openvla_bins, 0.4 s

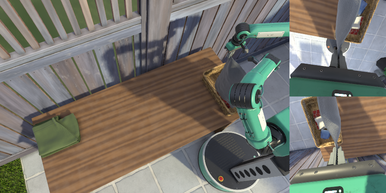R 550 -266 1317, 2 47 88, -90 39 -19, 3. L 646 -82 1228, 1 46 89, 90 -39 19, 3. Base. Camera 2326, 1 -43 -90

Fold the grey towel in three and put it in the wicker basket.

124 136 142 128 128 128 1 125 137 141 128 128 128 2 128 128 128
